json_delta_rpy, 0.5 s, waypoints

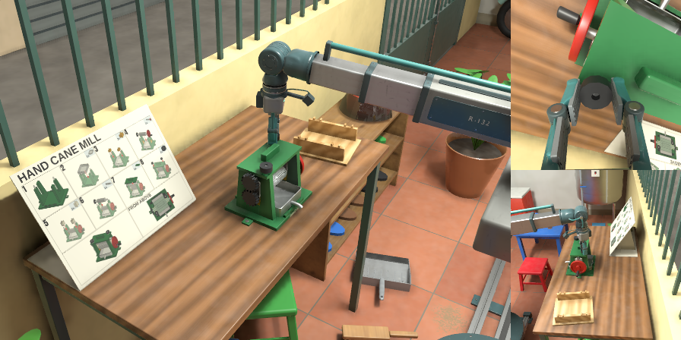R 723 122 174, 1 -1 -100, -43 90 -1, 32. Camera 77 1194 883, 46 -70 -55, -84 -55 0

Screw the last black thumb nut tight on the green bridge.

{"arm": {"position": {"x": 0.5, "y": -0.8, "z": 0.0}, "rotation": {"roll": 0.0, "pitch": 0.0, "yaw": -0.1}, "grip": 0.50}}
